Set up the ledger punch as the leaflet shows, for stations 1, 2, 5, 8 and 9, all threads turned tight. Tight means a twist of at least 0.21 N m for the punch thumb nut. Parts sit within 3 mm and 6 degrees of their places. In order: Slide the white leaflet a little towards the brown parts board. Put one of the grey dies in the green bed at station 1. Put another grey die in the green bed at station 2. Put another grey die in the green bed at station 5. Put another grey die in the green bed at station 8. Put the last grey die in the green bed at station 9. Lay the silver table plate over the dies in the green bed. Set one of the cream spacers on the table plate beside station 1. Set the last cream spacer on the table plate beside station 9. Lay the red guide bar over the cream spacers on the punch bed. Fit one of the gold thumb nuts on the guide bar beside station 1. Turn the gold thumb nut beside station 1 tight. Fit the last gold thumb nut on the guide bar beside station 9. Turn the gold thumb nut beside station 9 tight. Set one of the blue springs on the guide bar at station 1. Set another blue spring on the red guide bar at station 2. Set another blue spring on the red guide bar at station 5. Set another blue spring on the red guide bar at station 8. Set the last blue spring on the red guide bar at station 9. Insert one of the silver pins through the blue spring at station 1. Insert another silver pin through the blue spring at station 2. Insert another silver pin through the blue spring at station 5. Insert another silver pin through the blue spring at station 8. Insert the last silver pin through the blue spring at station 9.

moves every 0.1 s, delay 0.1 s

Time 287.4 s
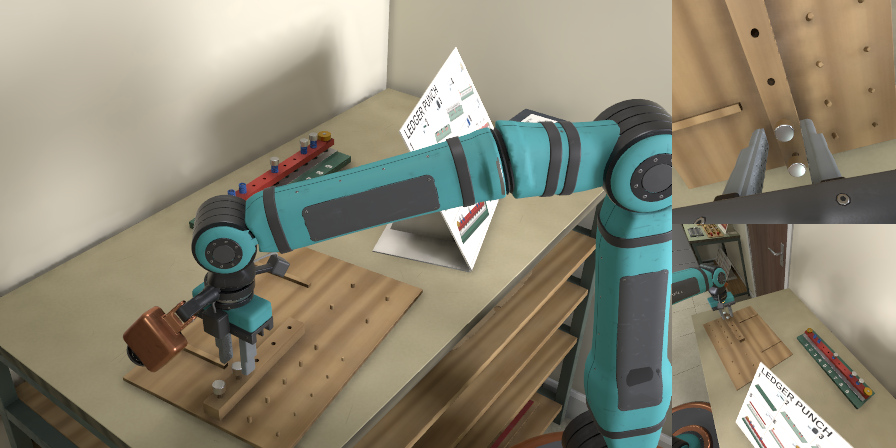C533 R467704467500600500582500443032

R501503500
R501501500500500500468
hold
hold
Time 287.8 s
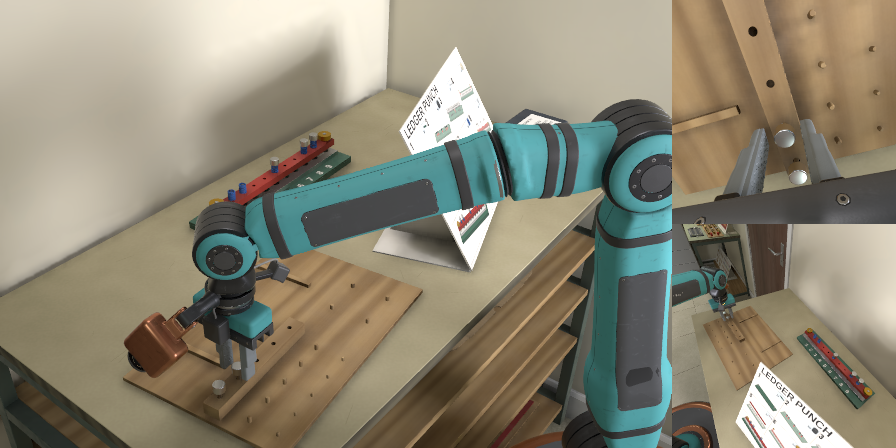C533 R467706467500600500582500443022

hold
R502498500
R502493500
R502486500
R501478500
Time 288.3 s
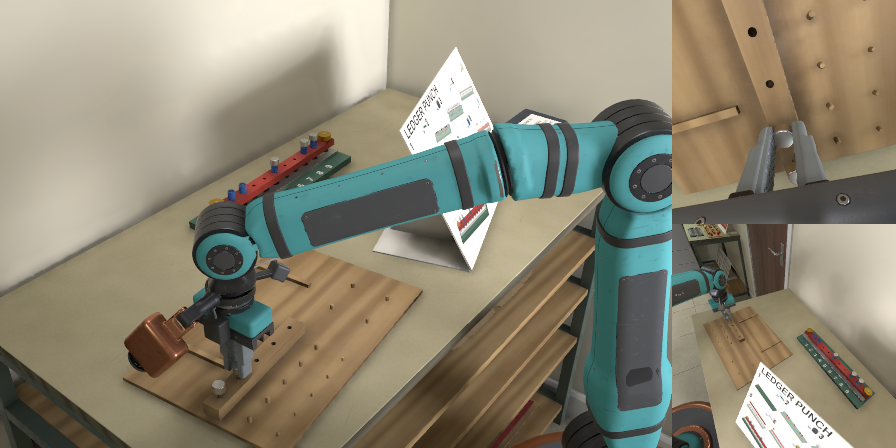C533 R467705467500600500582500443017

R501472502
R500465513
R499460528
R497460548
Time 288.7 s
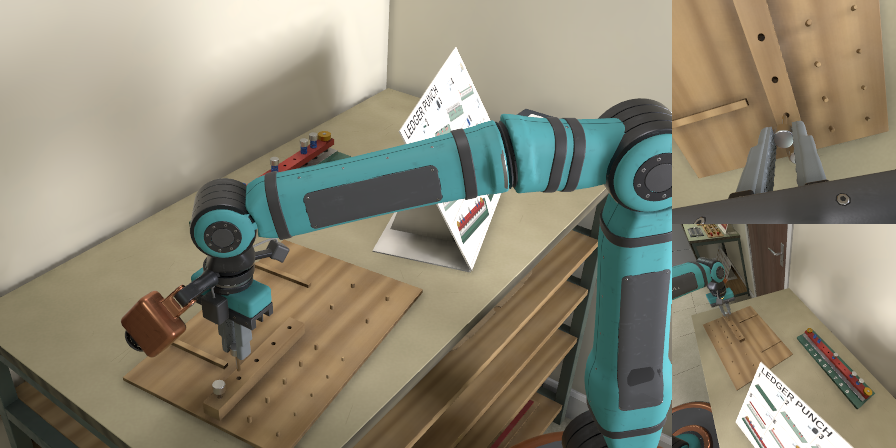C533 R467695469500600500582500443017

R496465564
R495473573
R494479577
R494484578
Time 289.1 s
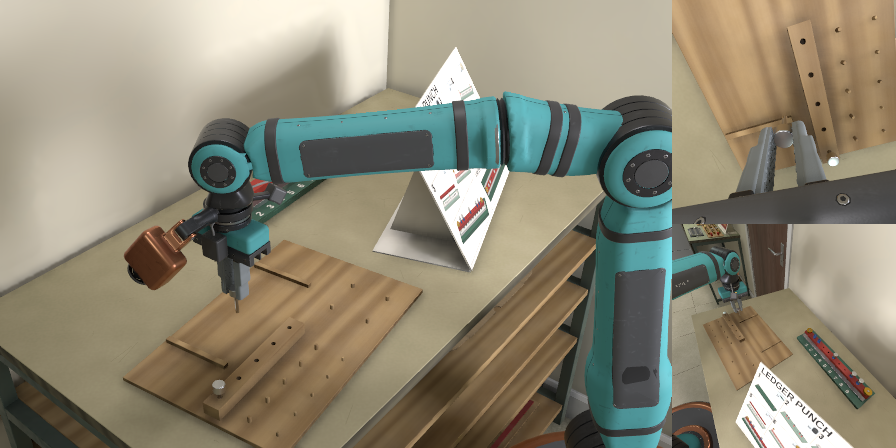C533 R465684490500600499582500443017

R495487579
R495489580
R495491580
R494493580
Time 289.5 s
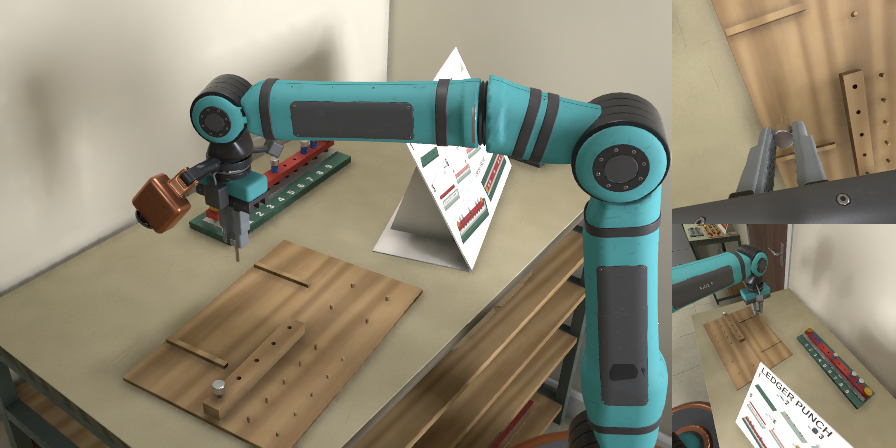C533 R462680517500600499582500443017

R495494580
R495496580
R495498580
R494501580
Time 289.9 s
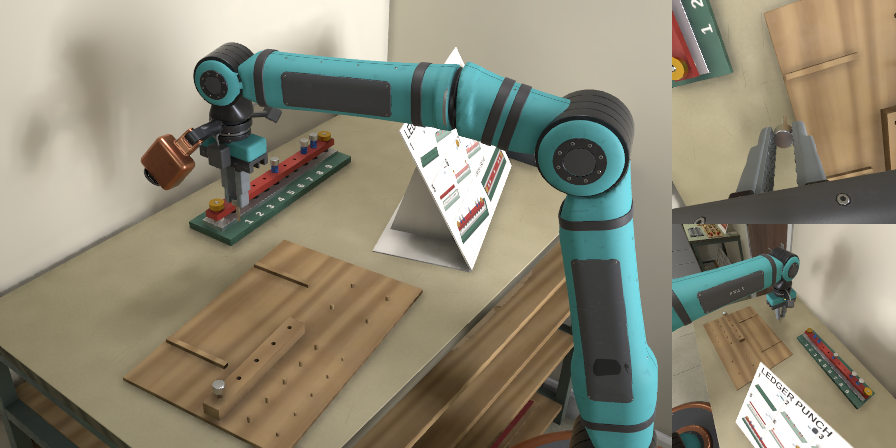C533 R460678545500600499582500443017

R494503580
R494506579
R495509576
R496513567
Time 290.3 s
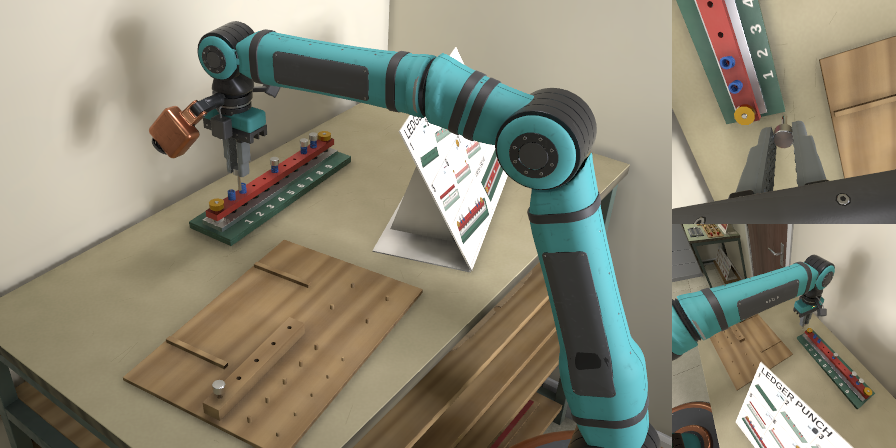C533 R457679572500600499582500443017

R497516555
R498516537
R499515522
R500510509
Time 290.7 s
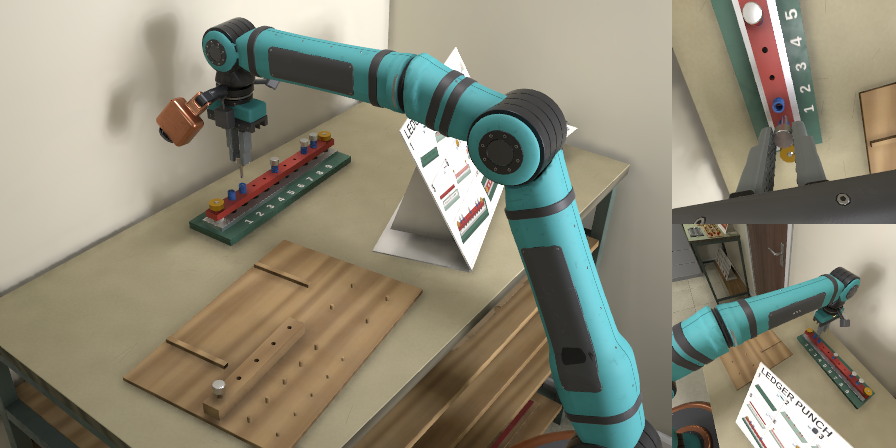C533 R456685591500600499582500443017

hold
hold
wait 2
R500501499
R500503499
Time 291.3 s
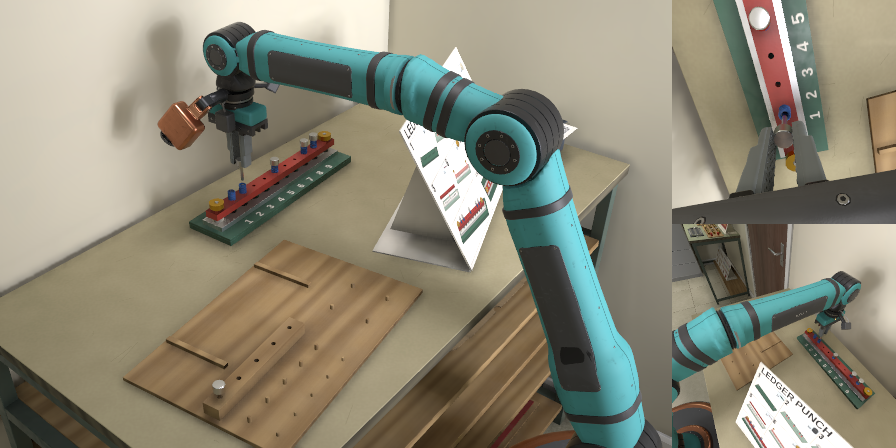C533 R456687592500600500582500443017

R500505499
R500506500
R501506500
R501506500
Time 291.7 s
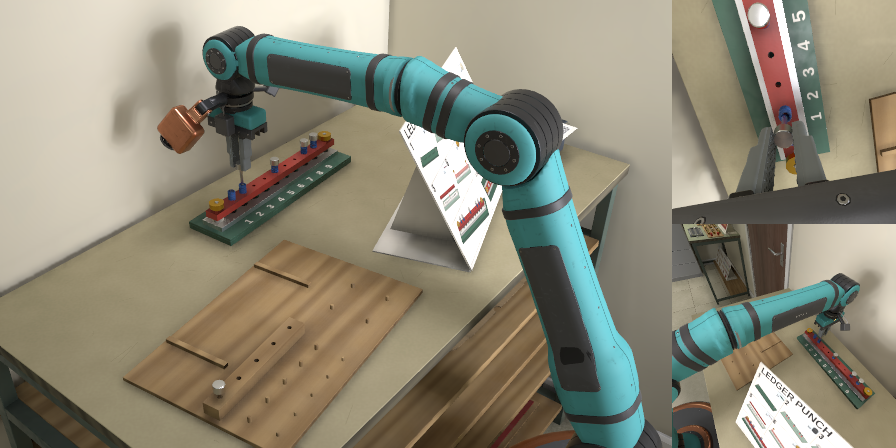C533 R455689592500600500582500443017

R501505499
R501505500
R501505500
R501506500
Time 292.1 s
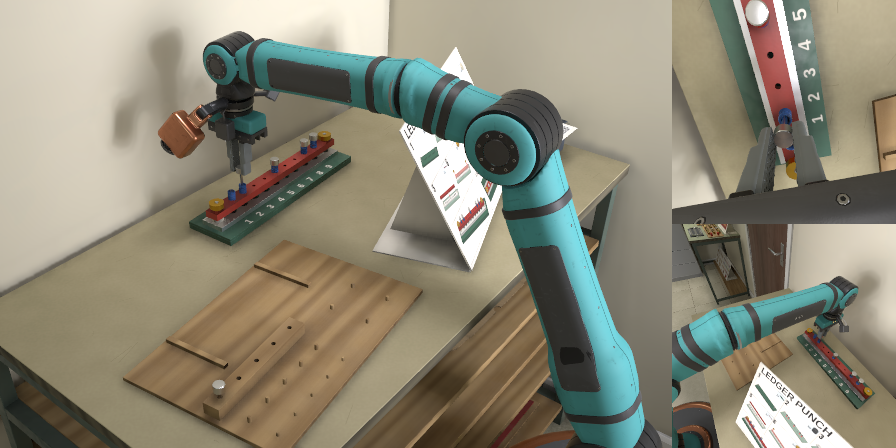C533 R455692592500600500582500443017

R501505500
R501505500
R501505500
R501506499
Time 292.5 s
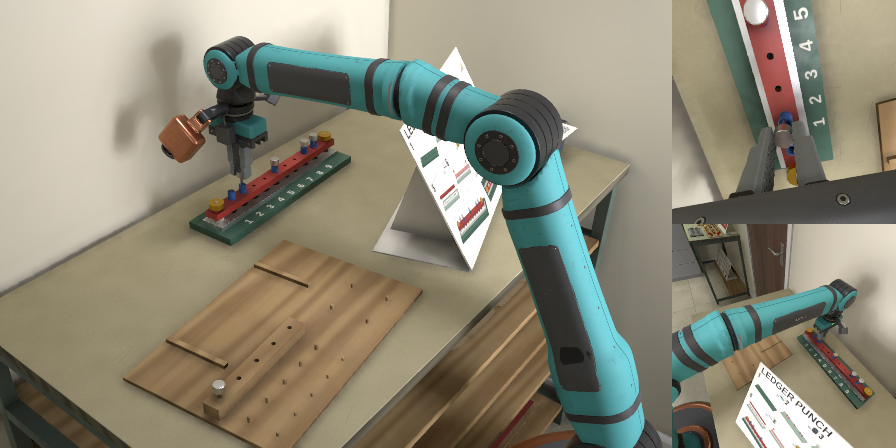C533 R455694592500600500582500443017

R501506499
R501505499
R501505500
R501505500
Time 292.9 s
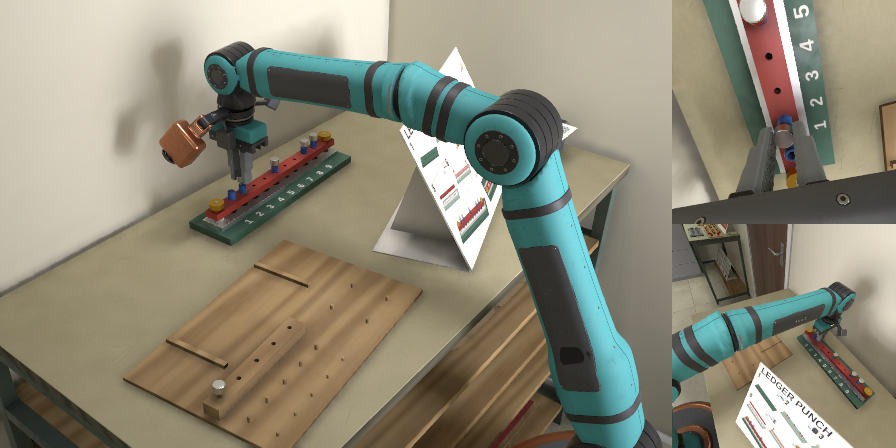C533 R456696592500600500582500443018

R501504500
R501502500
hold
hold
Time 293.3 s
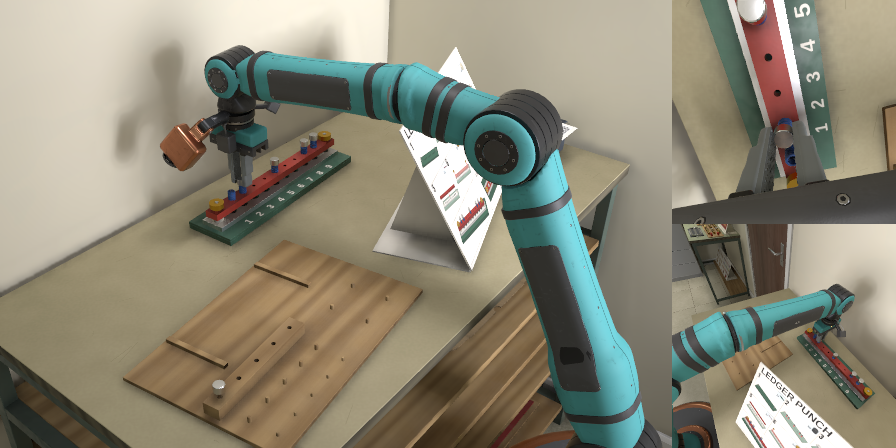C533 R456698592500600500582500443018

R501499500500500500514
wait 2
R501499499
R501497499
R501489499
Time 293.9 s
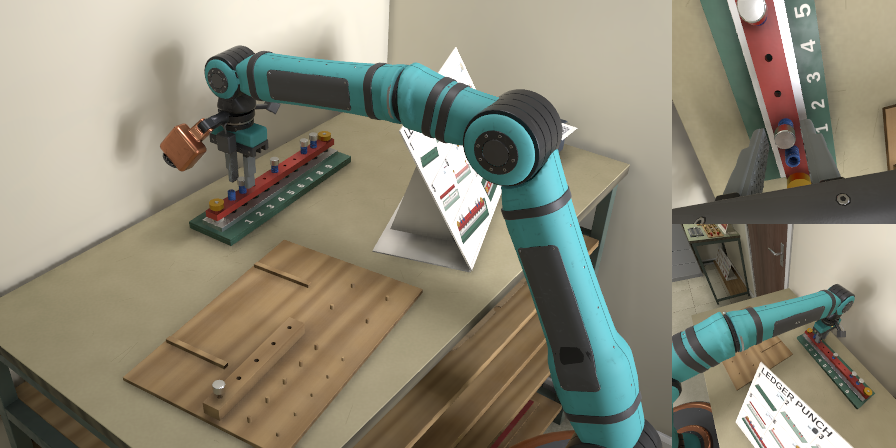C533 R456698592500600500582500443032

R501479497
R501467484
R502461467
R503463445
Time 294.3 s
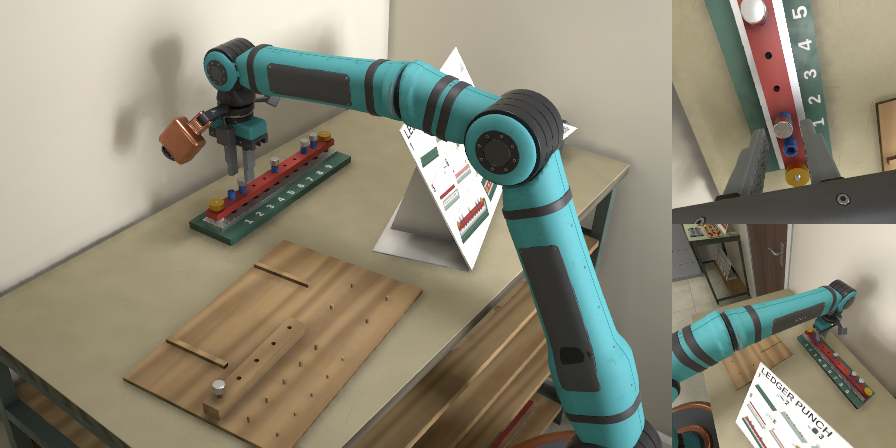C533 R456693591500600500582500443032

R503470429
R504480419
R504486415
R504490415
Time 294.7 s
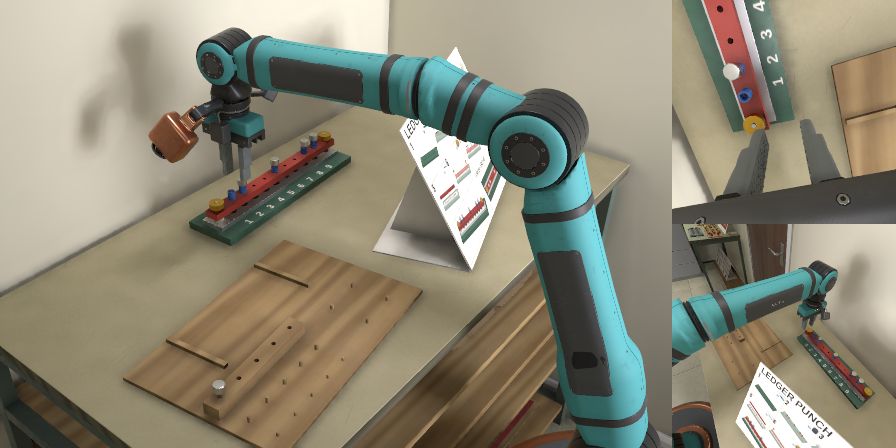C533 R456682569500600500582500443032

R504494415
R504497414
R504499414
R504501414
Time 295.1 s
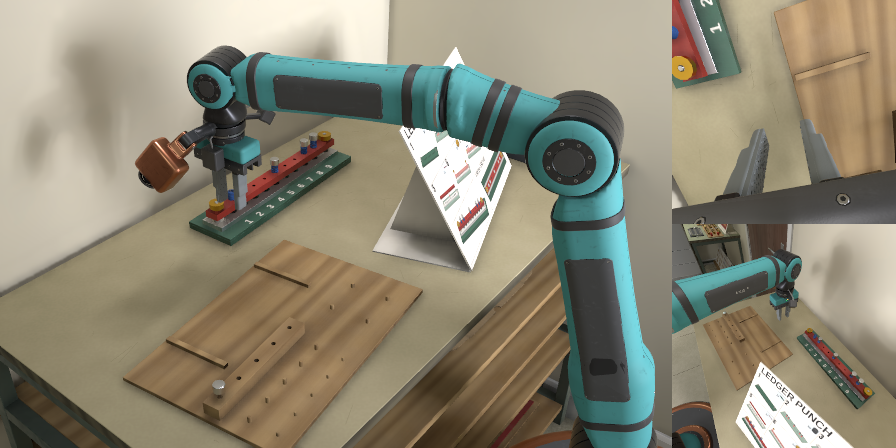C533 R457680540500600501582500443032

R504503414
R504506414
R504507414
R505510415
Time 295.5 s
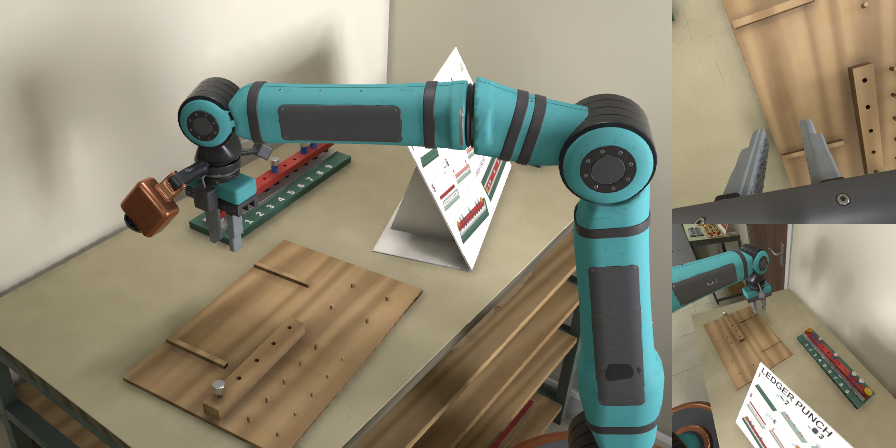C533 R459681510500600501582500443032

R505513416
R505517417
R504521420
R503526429
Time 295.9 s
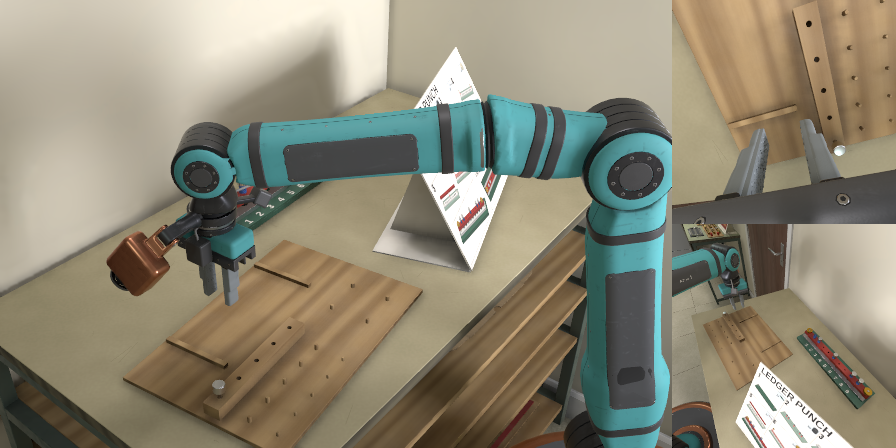C533 R460685481500600501582500443032

R502528442
R502527462
R502523479
R502514492
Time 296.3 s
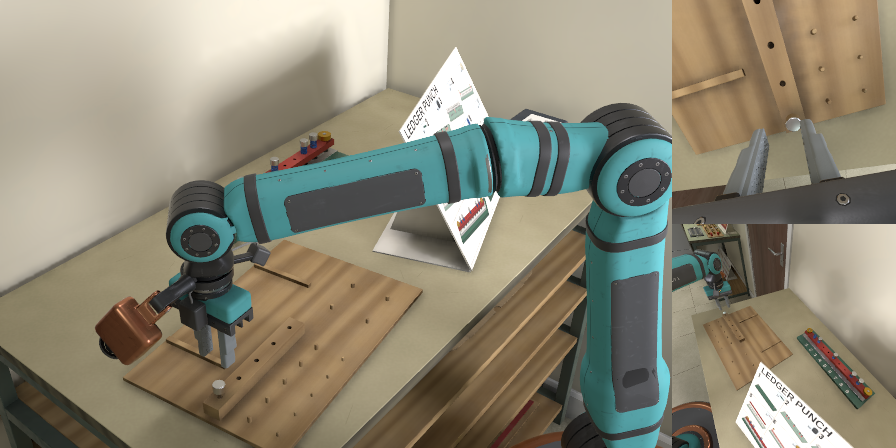C533 R461695460500600501582500443032

R501506497
hold
hold
hold
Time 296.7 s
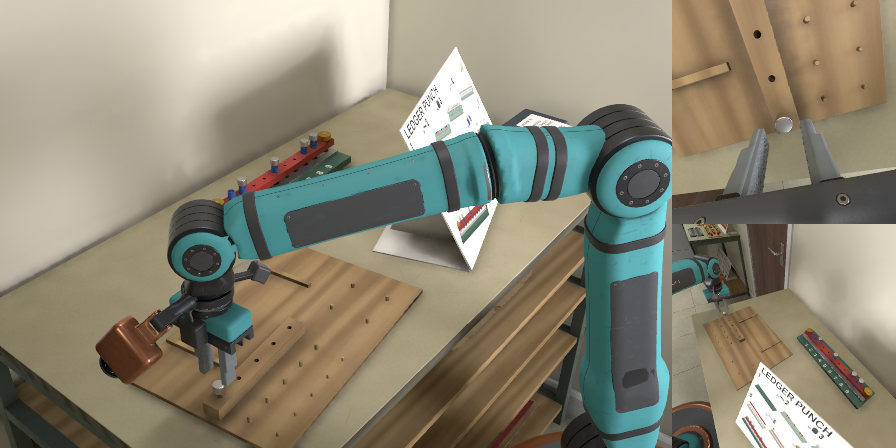C533 R461699457500600500582500443032

R501505500
R501512500
R502516500
R501514500
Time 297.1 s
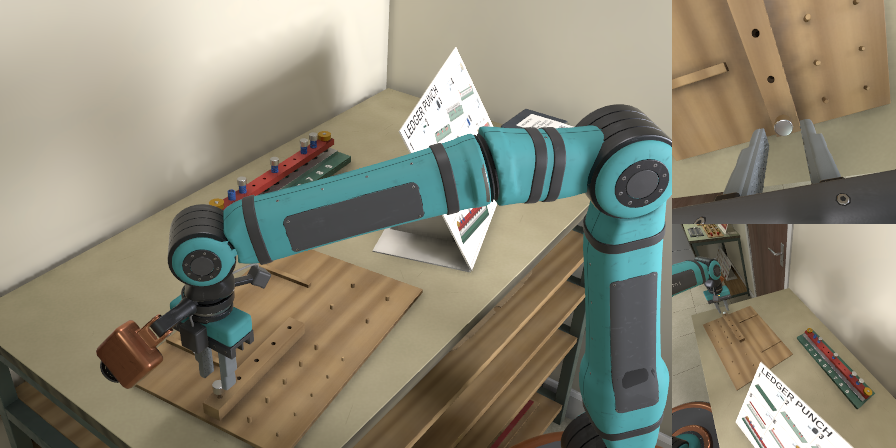C533 R461701457500600500582500443032

R502509500
R501506500
R501504500
R501501500500500500468
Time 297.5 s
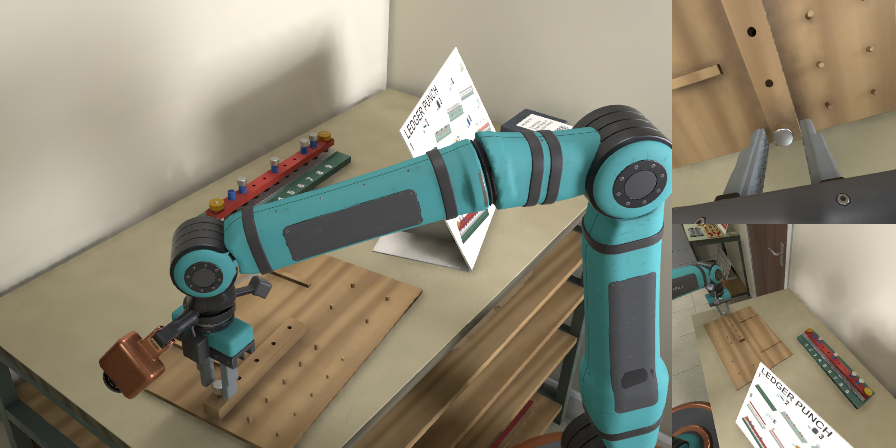C533 R461705457500600500582500443032

hold
hold
hold
hold
R501493500
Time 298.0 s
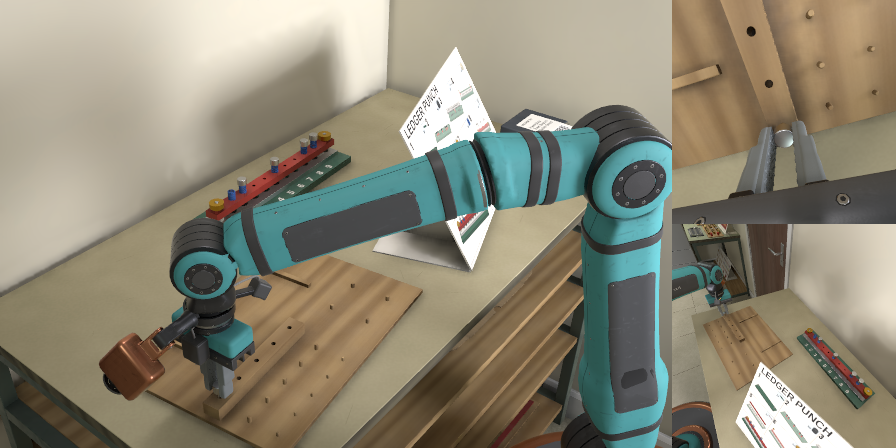C533 R461706457500600500582500443017

R501486500
R501478500
R502473503
R501465514
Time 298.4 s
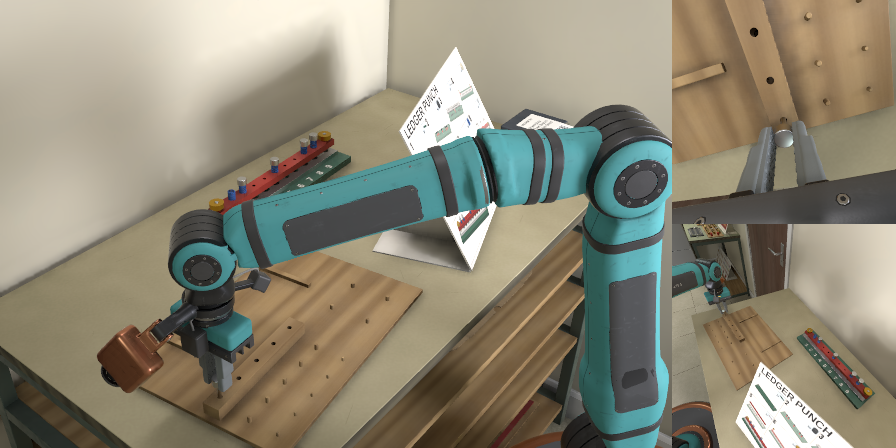C533 R461701457500600500582500443017

R499459530
R497459550
R496465565
R496473574
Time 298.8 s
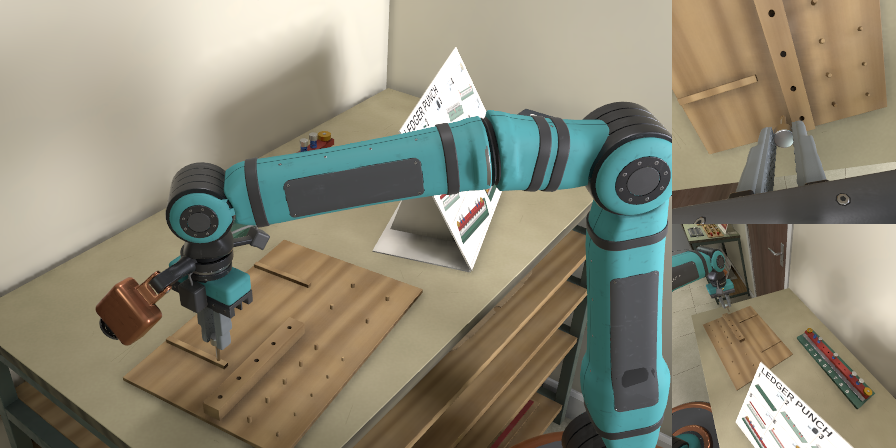C533 R460688468500600499582500443017

R495479578
R496484580
R495487581
R496489581
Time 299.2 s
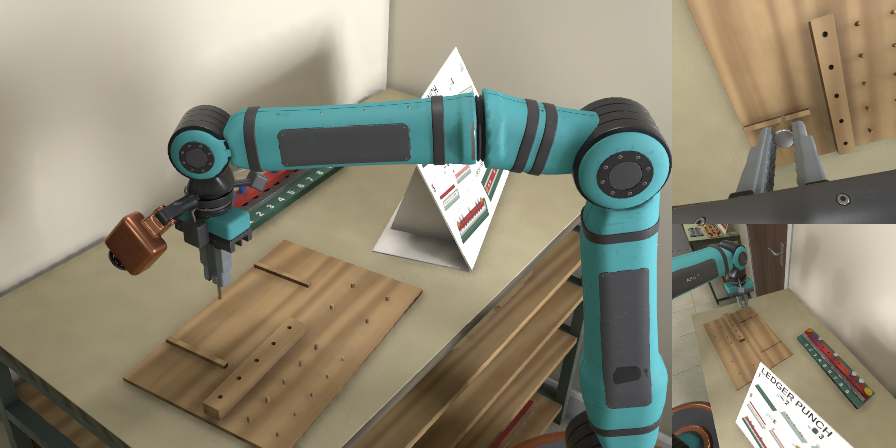C533 R458681495500600499582499443017

R495491581
R495493581
R495495582
R495497582
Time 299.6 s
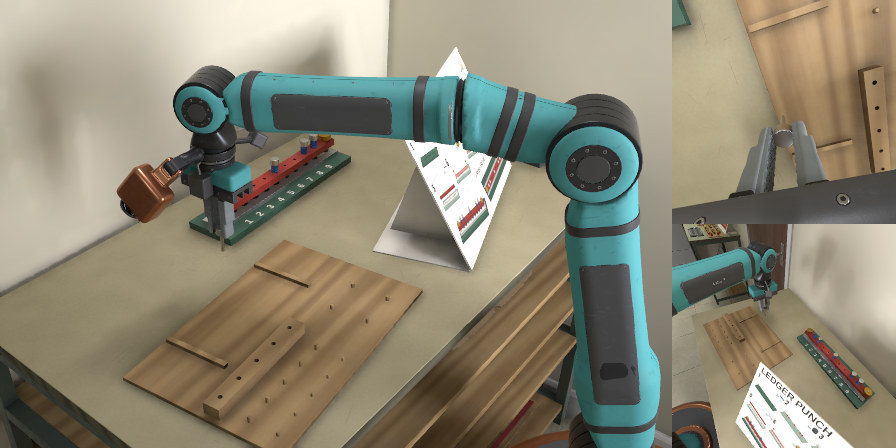C533 R456679523500600499582499443017

R495499582
R495501581
R495502581
R495506580
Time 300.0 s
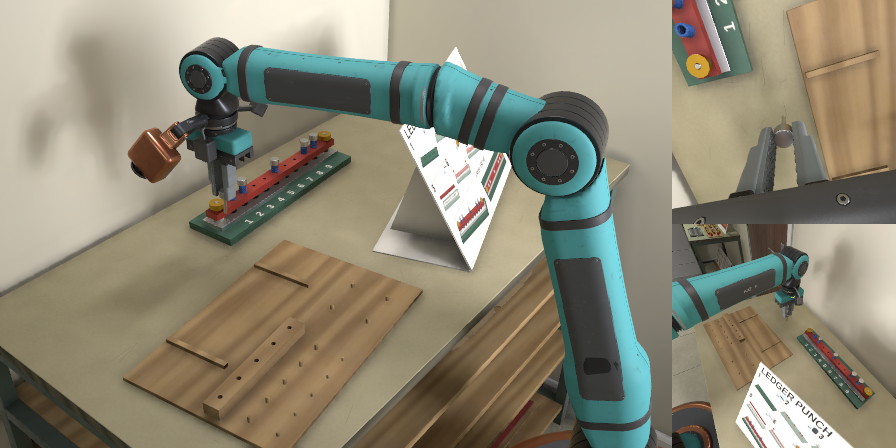C533 R453678551500600499582499443017

R495509578
R496513569
R497515558
R498516539
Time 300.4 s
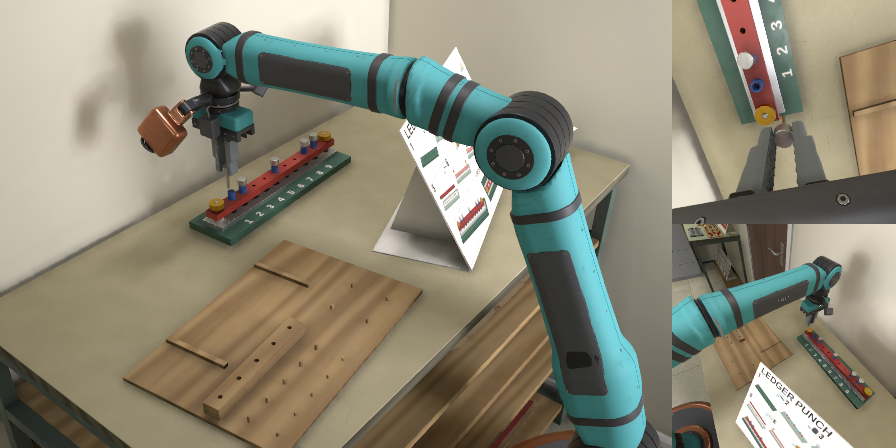C533 R451682576500600499582499443017

R499515523
R500510509
R501505503
R501501500
